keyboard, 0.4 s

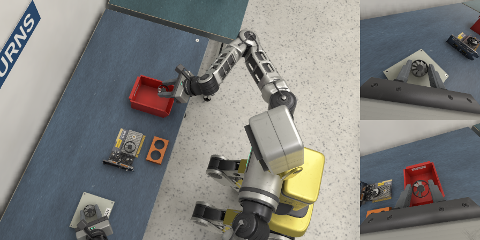R 13 1247 664, -73 64 24, 31 0 95, 43. L -239 1345 220, -32 58 75, 92 0 39, 42. Base. Camera 1377, 5 92 39, 100 -6 0

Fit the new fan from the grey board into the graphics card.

R> x17 L> d21 r49 w41 e7 x17
